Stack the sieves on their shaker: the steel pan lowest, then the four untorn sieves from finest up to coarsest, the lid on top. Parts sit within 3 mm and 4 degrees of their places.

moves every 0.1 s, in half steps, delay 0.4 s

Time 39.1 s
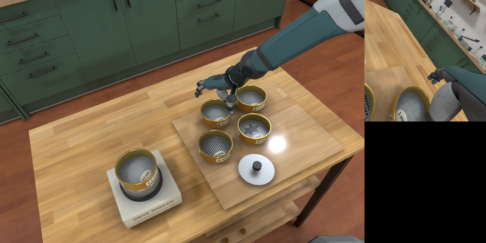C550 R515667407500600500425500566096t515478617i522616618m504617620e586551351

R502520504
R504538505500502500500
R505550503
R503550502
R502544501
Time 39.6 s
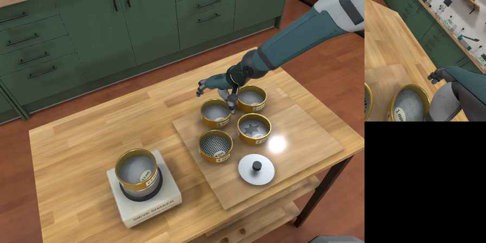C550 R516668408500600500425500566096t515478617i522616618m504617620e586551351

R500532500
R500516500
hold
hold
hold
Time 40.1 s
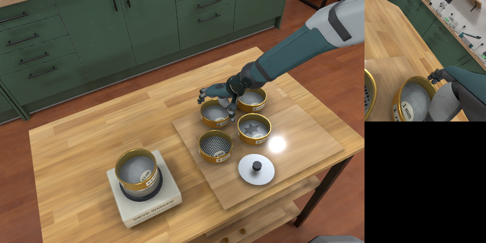C550 R517679409500600500426500567096t515478617i522616618m504617620e585561353

Rt500504502i500495503m500494503
hold
Rt500504502i500495503m500495503
Ri500495503m500496503
Rt500501501i499500500m500496503
Rt500498500m500495502
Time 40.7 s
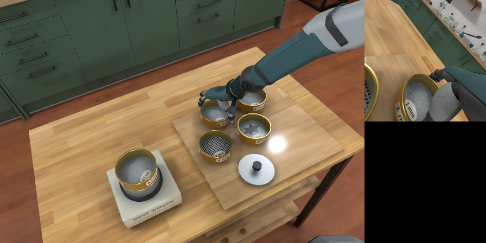C550 R517681409500600500426500567096t515480618i522614620m504613621e585563353

Rt500495498m500494501
Rm500494500
Rt500503501i500498501m499500500
Rt500509503i500495502m500499500
Rt500515505i500491503m500497501
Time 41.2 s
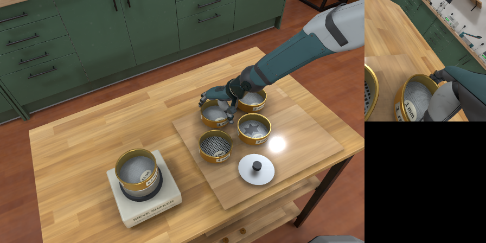C550 R517681409500600500426500567096t515482620i521612621m504606625e585562353

Rt500519505i500488504m500494501
R500498500t500517504i500489503m500493501
R500496500t500517504i500489503
R500484500m500493500
R500468500
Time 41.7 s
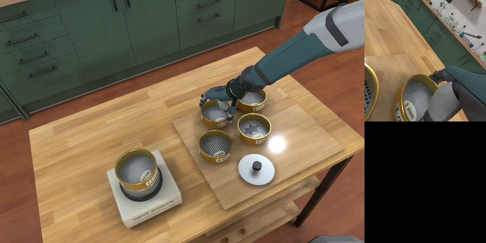C550 R517681409500600500426500567096t515486621i521608622m504604626e585562353

R495446497m500492501
R490428489500498500500
R481416478500494500500
R471410464500492500500
R458414451500490500500
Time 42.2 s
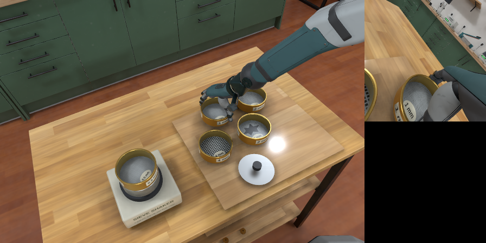C550 R517676409500600500426500567096t515487622i521607622m504604625e585560353

R450422438498486499500
R444434432498486499500
R439442429500484500500
R435452424500484500500
R434458418500484500500
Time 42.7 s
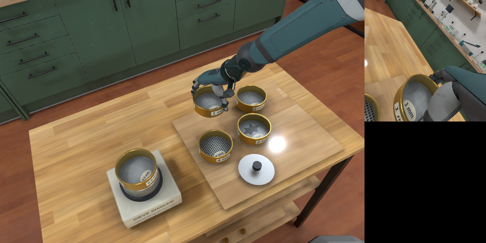C550 R510655400500600500421500562096t515488622i521607622m504604626e586544347

R432464417500484500500
R431470416500482500500t500514503i499488504m501491501
R431476416500484500500
R430480413500484500500
R430484413500484500500
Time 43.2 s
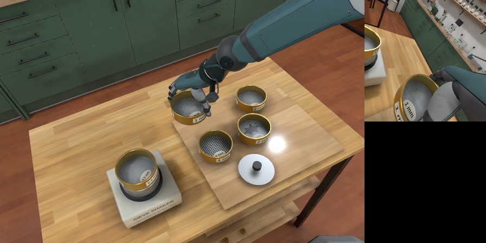C550 R494642381500600500413500550096t516488622i521608622m503605626e582536336

R430488413500484500500
R433494416500484500500
R438496423499486502500
R447500434499490502500
R457502445499492502500
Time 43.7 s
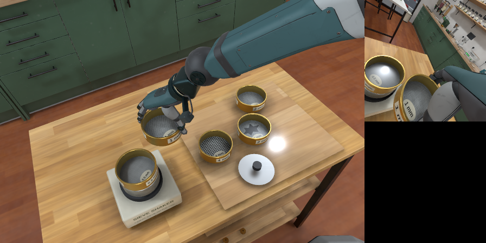C550 R476637360501600500407500536096t516487622i521610622m504605626e576539326

R468502458500492500500
R478500471t499514502i499486504m501490501
R487500484501498503500
hold
R499498497
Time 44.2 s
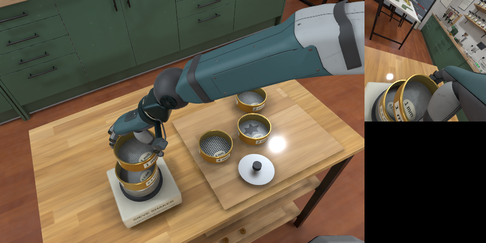C550 R462637343501600500403501526096t516487622i521610622m504605626e569548319

R501498498500500500500t498511502m501488501
hold
R502504501
R502512504499500497500
R502522504499500494500i499484505
R502526501499500494500
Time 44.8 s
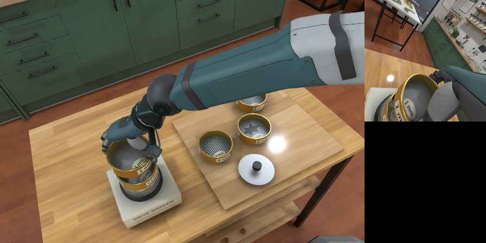C550 R460637340500600500403500524096t516489623i521611621m504606626e568551317

R500524500
R500522500
R502518501
R502514501
R500506500
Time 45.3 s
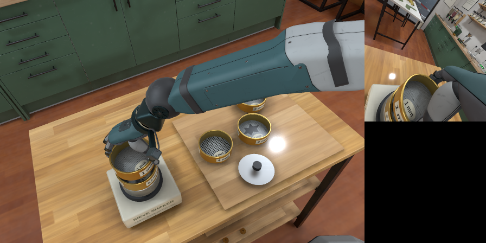C550 R460641340503600499403503524096t516488623i521610622m504605626e567555317

Rt498511502i499485504
hold
hold
R502502501t499506501i499493502m500495500
Rt500501500i500501500m500500501
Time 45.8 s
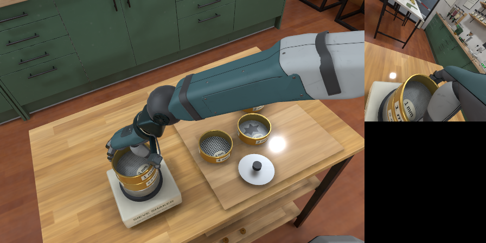C550 R460646340503600499403503524096t516488623i521610622m504605626e566558318

Rt500498500i500502499m500502499
R500500500t500495499i500503498m500504498
R500498500t500492497i500509494m500506495
R500496500t497489493i500512491m500511493
R500486500t498491494i500506496m500506496
R501474498t500497497i500498501
R503454499t501501501i500494505
R507440504t502503501
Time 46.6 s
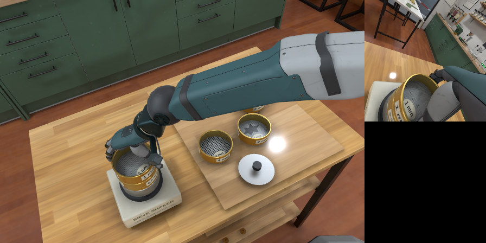C550 R460646340503600499403503524096t516482621i521615619m504610623e566558318

R527432528500504500500t501503501
R554438552500510500500t500502500
R574454570500514500500t501501500
R583476578500516500500t501500500
R585496582501516498500t500500501
